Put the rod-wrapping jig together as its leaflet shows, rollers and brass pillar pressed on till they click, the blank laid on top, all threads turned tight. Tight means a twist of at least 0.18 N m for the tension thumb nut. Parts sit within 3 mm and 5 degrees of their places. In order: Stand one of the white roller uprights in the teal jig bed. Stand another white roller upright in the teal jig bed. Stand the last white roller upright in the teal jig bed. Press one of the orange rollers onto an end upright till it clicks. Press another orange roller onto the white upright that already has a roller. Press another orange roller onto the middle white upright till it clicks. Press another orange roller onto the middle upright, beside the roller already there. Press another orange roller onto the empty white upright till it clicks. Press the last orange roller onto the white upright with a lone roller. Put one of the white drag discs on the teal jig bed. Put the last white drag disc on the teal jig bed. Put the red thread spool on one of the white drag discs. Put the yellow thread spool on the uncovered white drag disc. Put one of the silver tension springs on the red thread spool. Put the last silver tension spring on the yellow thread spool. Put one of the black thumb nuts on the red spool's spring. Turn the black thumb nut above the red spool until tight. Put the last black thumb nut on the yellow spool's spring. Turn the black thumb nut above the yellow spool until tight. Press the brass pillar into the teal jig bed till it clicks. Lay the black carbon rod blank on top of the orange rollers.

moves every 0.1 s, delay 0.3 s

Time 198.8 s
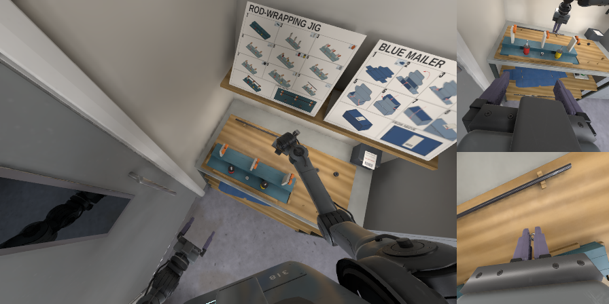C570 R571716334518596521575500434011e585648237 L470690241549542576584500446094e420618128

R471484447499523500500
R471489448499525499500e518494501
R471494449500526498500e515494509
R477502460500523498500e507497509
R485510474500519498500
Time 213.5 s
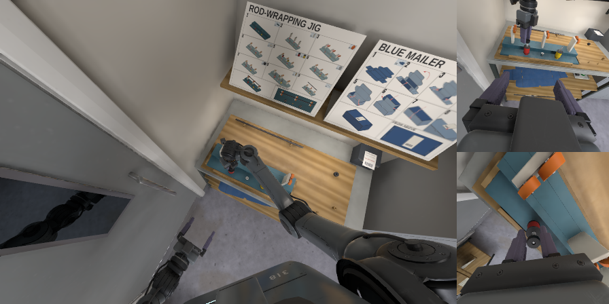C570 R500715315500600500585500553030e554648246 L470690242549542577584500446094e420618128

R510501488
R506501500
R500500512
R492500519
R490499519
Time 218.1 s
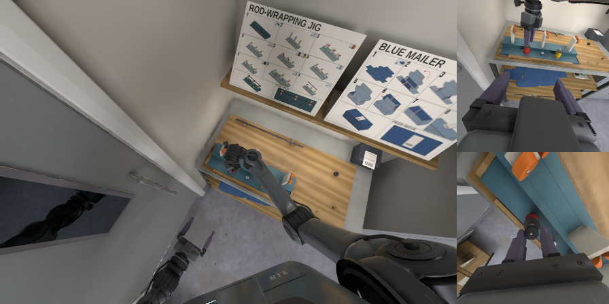C570 R503716311500600500584500553031e557649242 L470690241549542576584500446094e420618128

R501500486
R509501482
R511501482
R510501490
R506501501
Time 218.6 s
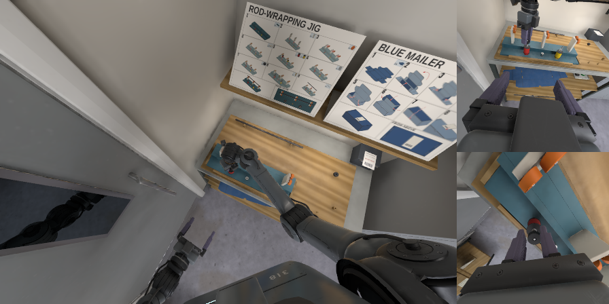C570 R502715311500600500585500553031e555649244 L470690242549542577584500446094e420618128

R499500513
R492500519
R489499519
R489499512
R494499500
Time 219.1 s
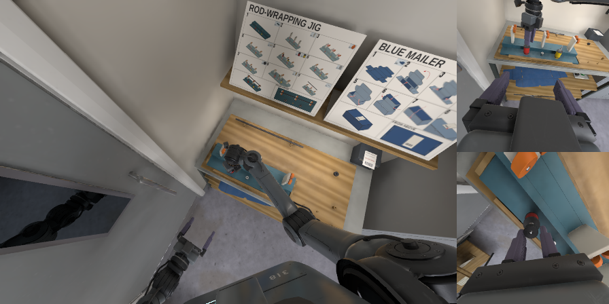C570 R504716310500600500584500554030e557650241 L470690241549542576584500446094e420618128

R500500489
R507501482
R511501481
R510501488
R508501497
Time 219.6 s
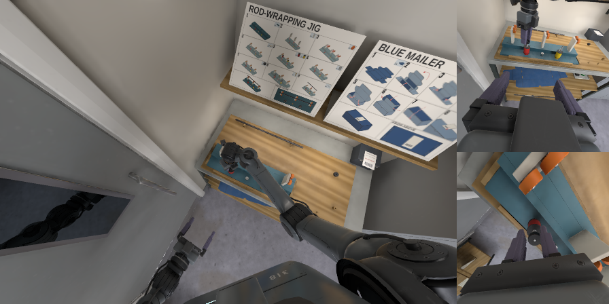C570 R501715312500600500585500553030e555649244 L470690242549542577584500446094e420618128

R501500510
R494500518
R489499520
R489498516
R492498505
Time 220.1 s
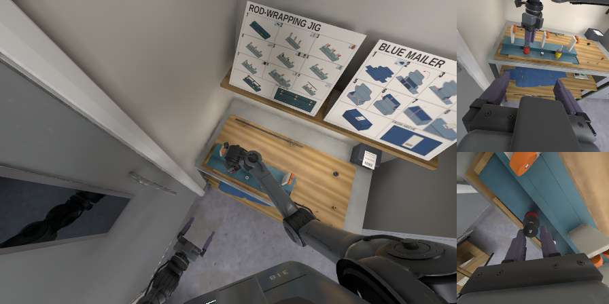C570 R504716310500600500584500554030e557650241 L470690241549542576584500446094e420618128

R497500492
R505501483
R511502479
R512502483
R510502492
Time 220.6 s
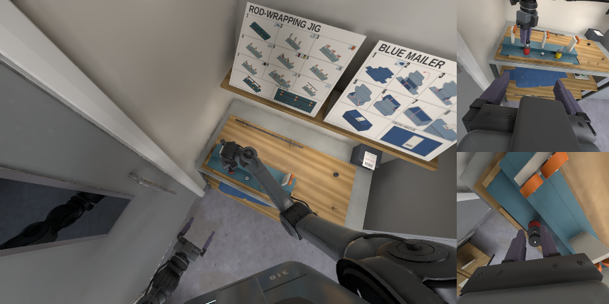C570 R501715313500600501585500553030e555649245 L470690242549542577584500446094e420618128

R503500506
R496499515
R493499512
R495499506501500500487
R498500501
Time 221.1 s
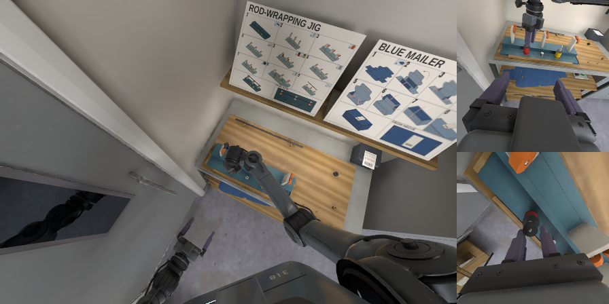C570 R505716309500600500584500554030e558650240 L470690241549542576584500446094e420618128

R499500499
hold
hold
hold
R500499500500504500500
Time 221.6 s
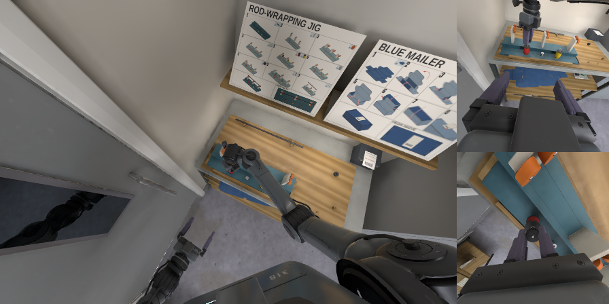C570 R503716311500600500584500554026e557649243 L470690241549542576584500446094e420618128

R500499500500524500500
R500500500500545500500
R500499500500553500500
R500499500500555500500
R500500501500555500500
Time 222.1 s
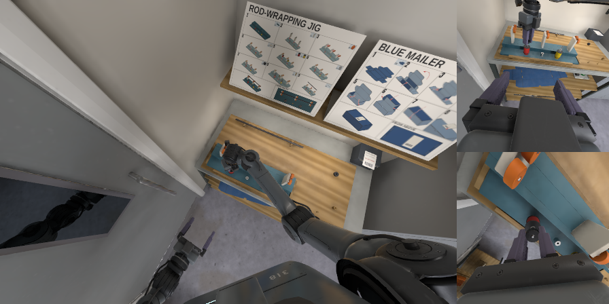C570 R503716311500600500595500532026e556649242 L470690241549542576584500446094e420618128

R500500501500555500500
R500500500500556500500
R499500499500551500500
R499500499500531500500
hold
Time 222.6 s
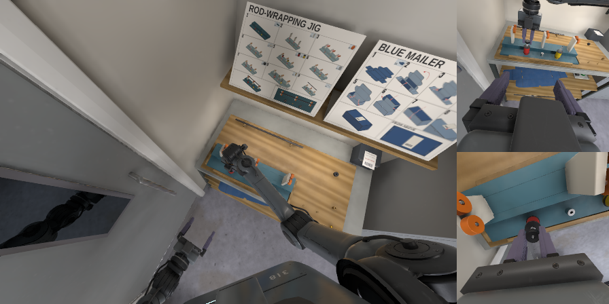C570 R503716311500600500575500434026e555650239 L470690241549542576584500446094e420618128

hold
R501500500500520500500
R501500500500538500500
R500500500500536500500
R500500500500526500500
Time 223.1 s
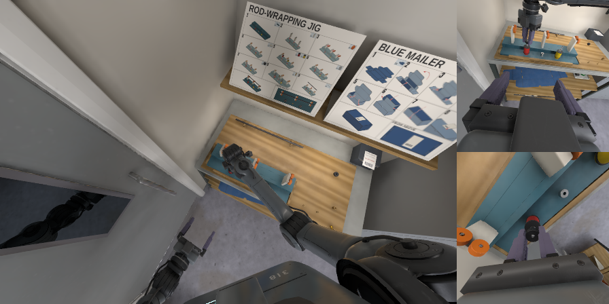C570 R503716311500600500543500410026e555650238 L470690241549542576584500446094e420618128

R500500500500515500500
R500500500
hold
hold
R500500500500501500512
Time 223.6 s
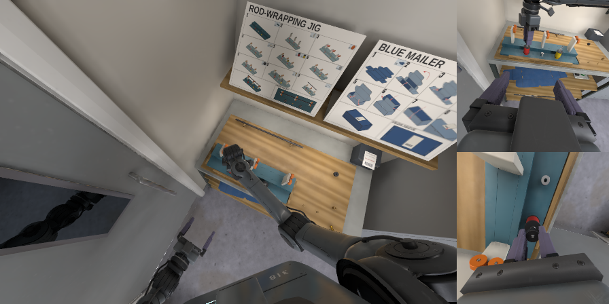C570 R503716311500600500496500400026e553650237 L470690241549542576584500446094e420618128

hold
hold
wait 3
R500494500500500500506
R501483500
R508475500500500499500
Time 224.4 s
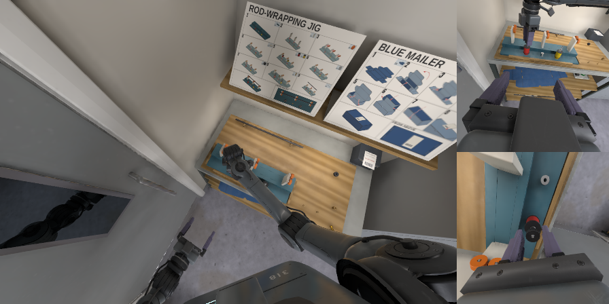C570 R503716311500600500495500400038e553650237 L470690241549542576584500446094e420618128

R520473499500500498500
R536476499500499497500
R550481499500499496500
R558486498500499496500
R560491498499499496500
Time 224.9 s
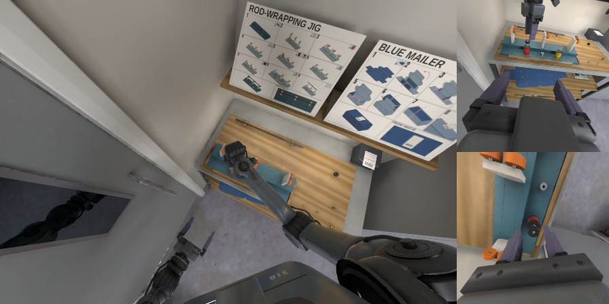C570 R507706311501600500495501400044e558650237 L470690241549542576584500446094e420618128

R561494498499499497500e527499483
R561496498500499497500
R562499498500499496500
R561501498500499497500
R561501498500499497500
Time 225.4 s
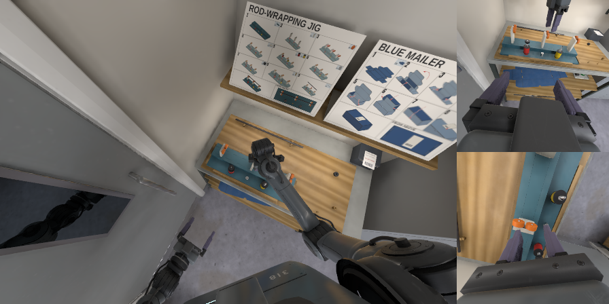C570 R538698309507600500497500400044e574651229 L470690241549542576584500446094e420618128

R561502498500499496500
R561504499501500496500
R560506498501500497500
R561507498500499497500
R561508498500499497500
